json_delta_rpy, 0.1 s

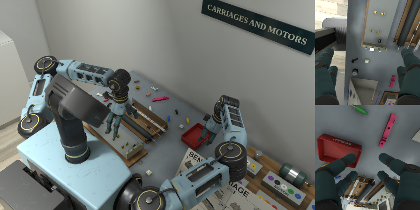R 589 -166 145, -5 26 -96, -98 -20 0, 38, tips 19 -27 131, 19 27 131, -19 27 131, -19 -27 131. L 362 120 240, 0 0 -100, 100 0 0, 112, tips 19 66 131, 19 -66 131, -19 -66 131, -19 66 131. Base. Camera -206 -436 1039, 62 42 -66, 58 -81 3

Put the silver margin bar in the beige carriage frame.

{"right": {"grip": 0.35}, "base": {"forward": 4.8, "left": 12.1, "turn_left": -0.4}}
